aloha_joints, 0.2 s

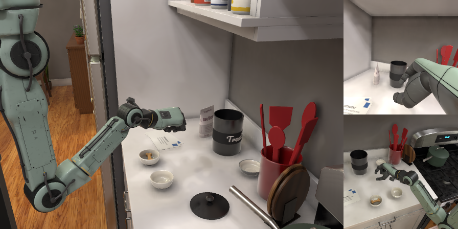R joints -29 -6 129 -2 -57 37, 531 283 177, 31 55 -78, 94 -4 35, 15, tips 20 32 149, 20 80 150, 8 52 89, -13 48 80. Torso joints 757. Camera 283 -801 707, 20 90 -39, 98 -21 0
[-0.501, -0.098, 2.246, -0.033, -1.002, 0.647, 0.13, 0.020, 0.032, 0.149, 0.020, 0.080, 0.150, 0.008, 0.052, 0.089, -0.013, 0.048, 0.080, 0.757]

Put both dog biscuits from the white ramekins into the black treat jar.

[-0.528, -0.186, 2.275, -0.052, -1.036, 0.721, 0.13, 0.020, 0.032, 0.149, 0.020, 0.080, 0.151, 0.008, 0.052, 0.089, -0.013, 0.048, 0.080, 0.757]
